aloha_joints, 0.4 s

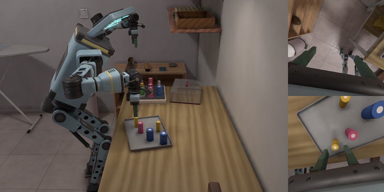R joints 118 115 -85 128 92 -90 26, 268 -527 97, 0 0 -100, -23 -97 0, 45. L joints 137 66 -79 113 -74 110 -130, 437 345 245, 1 -1 -100, 0 -100 1, 110. Torso joints 340. Base. Camera 37 -1865 828, 19 89 -42, 98 -22 -3
[2.392, 1.159, -1.381, 1.968, -1.295, 1.914, -2.274, 1.00, 2.059, 2.012, -1.480, 2.232, 1.611, -1.574, 0.451, 0.41, 0.340, 0.000, 0.000, 0.000]

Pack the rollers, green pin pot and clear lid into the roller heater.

[2.390, 1.160, -1.383, 1.969, -1.296, 1.912, -2.274, 1.00, 2.044, 2.006, -1.506, 2.243, 1.585, -1.541, 0.467, 0.41, 0.340, 0.000, 0.000, 0.000]
